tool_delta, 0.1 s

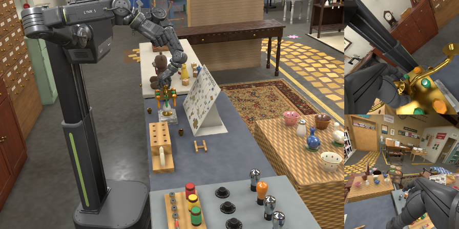R -56 338 1224, 28 87 39, 81 0 -58, 53, tips 12 -5 104, 12 84 105, 5 37 62, -8 34 55, -18 33 50. L -93 756 1808, 0 100 0, 98 0 22, 31, tips 10 -18 104, 20 -60 105, 6 -62 105, -8 -36 47, -18 -35 43. Base. Camera 961, -3 46 89, 100 7 0

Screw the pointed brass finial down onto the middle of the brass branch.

R500500500500500500501t500500500i499499500m500500499l500500499 L499500501500500509501t500501500i500499500m500499500r500501500l501501500 B500500500
